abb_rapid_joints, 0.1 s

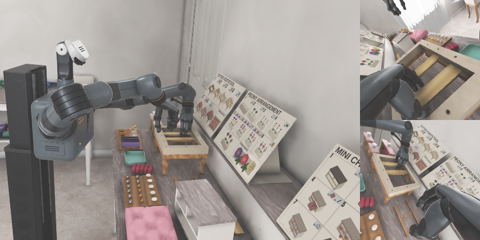R joints 118 80 -88 133 102 -53 37, 467 -33 303, -1 0 -100, 71 70 -1, 42, tips 17 17 124, 26 76 125, 6 76 125, -13 40 67. L joints 34 68 -12 89 107 -97 -59, 539 366 142, -5 2 -100, -12 99 3, 43, tips 17 -16 123, 26 -76 125, 6 -76 124, -13 -42 61. Torso joints 559. Base. Camera 544 -1285 759, -1 95 -32, 100 4 8
T_ROB_R: MoveAbsJ [118.4,79.6,-88.2,132.9,102.2,-52.6,37.0], vmax, fine, tool0;
T_ROB_R: g_MoveTo 42.0;
T_ROB_R: Set_thumb [17.1,17.5,124.1];
T_ROB_R: Set_index [26.2,75.9,124.9];
T_ROB_R: Set_middle [5.6,76.0,124.8];
T_ROB_R: Set_ring [-13.1,40.2,66.6];
T_ROB_L: MoveAbsJ [33.7,68.1,-11.7,89.5,106.7,-97.1,-59.2], vmax, fine, tool0;
T_ROB_L: g_MoveTo 43.1;
T_ROB_L: Set_thumb [16.8,-16.4,123.5];
T_ROB_L: Set_index [26.2,-76.3,125.0];
T_ROB_L: Set_middle [5.6,-75.6,124.3];
T_ROB_L: Set_ring [-13.3,-41.5,61.5];
Set_torso [559.2];
Set_base [0.0,0.0,0.0];

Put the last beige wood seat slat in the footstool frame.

T_ROB_R: g_MoveTo 41.9;
T_ROB_R: Set_thumb [17.1,17.7,124.1];
T_ROB_R: Set_index [25.7,75.9,124.9];
T_ROB_R: Set_ring [-13.3,40.3,66.1];
T_ROB_L: MoveAbsJ [34.3,68.3,-11.4,89.4,107.0,-97.7,-58.7], vmax, fine, tool0;
T_ROB_L: g_MoveTo 42.6;
T_ROB_L: Set_thumb [17.2,-16.9,123.5];
T_ROB_L: Set_index [26.0,-76.0,125.0];
T_ROB_L: Set_middle [5.6,-75.8,124.2];
T_ROB_L: Set_ring [-13.3,-40.5,66.5];
